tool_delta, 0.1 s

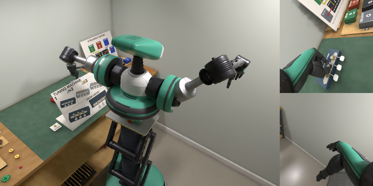R 596 674 989, 0 100 0, 50 0 87, 96, tips 15 -12 123, 21 106 124, 4 106 125, -13 107 122, -28 104 102. L -526 1034 1469, -1 100 -1, 21 -1 -98, 0, tips 15 -36 124, 16 -58 125, 6 -44 72, -10 -41 63, -21 -39 57. Base. Camera 1092, 3 62 78, 100 -5 0

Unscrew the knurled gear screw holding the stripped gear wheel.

R499500500 L500501500500500488500t502485495i503517493m500500498r500500498l501499498 B500500500
